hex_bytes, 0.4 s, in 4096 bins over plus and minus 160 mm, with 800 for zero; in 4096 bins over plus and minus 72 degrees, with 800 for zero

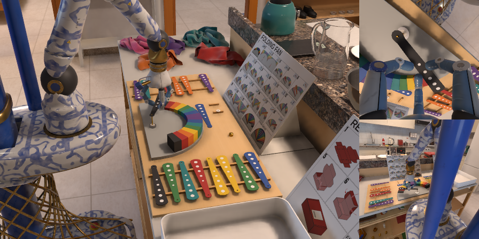R -88 706 1249, -4 100 2, -28 -2 96, 26, tips 0 -21 132, 20 11 132, -17 8 132. Base. Camera 1573, -1 52 85, 100 2 0

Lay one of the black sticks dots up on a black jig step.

7FC7FB8C1800800800EC5800800800800800800800800800800800800
